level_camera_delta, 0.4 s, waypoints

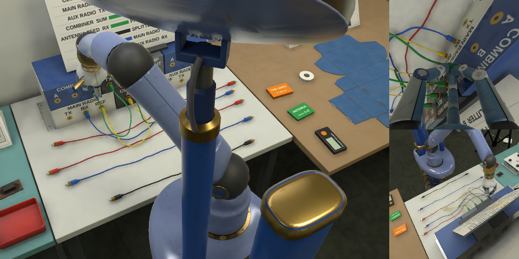R -320 874 995, -18 93 33, -45 -38 81, 5, tips 0 -20 149, 6 -1 143, -5 0 143. Base. Camera 1024, 1 73 68, 100 -2 0

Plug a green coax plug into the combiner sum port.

R494495510508500504495t500512495i497502499m502502500 B500500500
